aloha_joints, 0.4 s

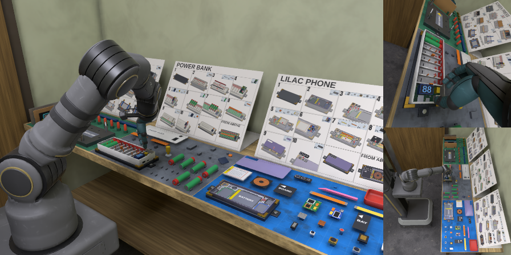R joints 59 40 77 114 -29 35 -28, 462 101 70, -5 -9 -99, 58 81 -11, 30, tips 13 18 104, 18 61 105, 4 61 106. Torso joints 488. Base. Camera -184 -594 494, 74 57 -37, 60 -80 -2
[1.031, 0.698, 1.338, 1.989, -0.512, 0.603, -0.482, 0.38, 0.013, 0.018, 0.104, 0.018, 0.061, 0.105, 0.004, 0.061, 0.106, 0.488, 0.000, 0.000, 0.000]

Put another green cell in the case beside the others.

[1.349, 1.084, 1.458, 1.807, -0.525, 1.090, -1.233, 0.38, 0.013, 0.018, 0.104, 0.018, 0.061, 0.105, 0.003, 0.061, 0.106, 0.488, 0.000, 0.000, 0.000]
